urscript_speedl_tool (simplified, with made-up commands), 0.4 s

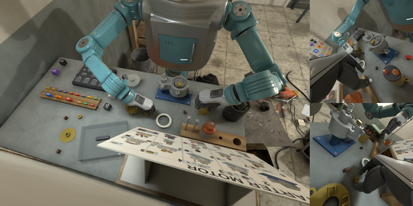R -63 643 342, 2 100 0, 96 -2 -28, 15, tips 15 27 124, 15 69 125, 6 44 74. L 178 535 298, 1 100 0, 96 0 -28, 14, tips 15 -26 124, 15 -68 125, 7 -43 74. Base. Camera 668, -3 85 52, 100 4 0

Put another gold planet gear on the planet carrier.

right: speedl(in_tool([-0.001, 0.001, 0.016, 0.00, 0.00, 0.00]), a=5)
right: rq_move(215)
right: set_thumb([0.000, 0.002, -0.001])
right: set_index([0.000, -0.009, 0.000])
right: set_middle([0.000, -0.004, -0.001])
left: speedl(in_tool([0.000, 0.000, 0.000, 0.00, 0.00, 0.00]), a=5)
left: rq_move(217)
left: set_thumb([0.000, 0.000, 0.000])
left: set_index([0.000, 0.000, 0.000])
left: set_middle([0.000, 0.000, 0.000])
set_base([0.000, 0.000, 0.000])
